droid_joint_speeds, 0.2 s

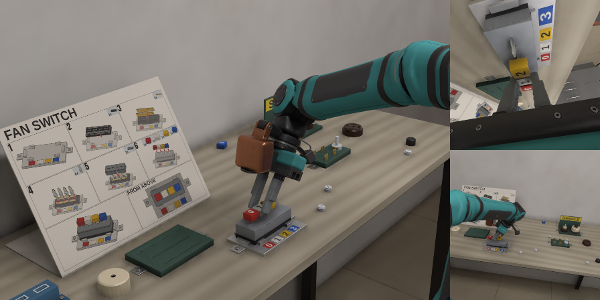R joints 29 -10 124 32 81 -120, 481 -100 70, 8 56 -83, -99 14 0, 21. Camera -122 951 715, 50 -77 -39, -84 -54 -3

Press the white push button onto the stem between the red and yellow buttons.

[0.06, -0.03, -0.08, 0.06, 0.15, -0.02, 0.72]
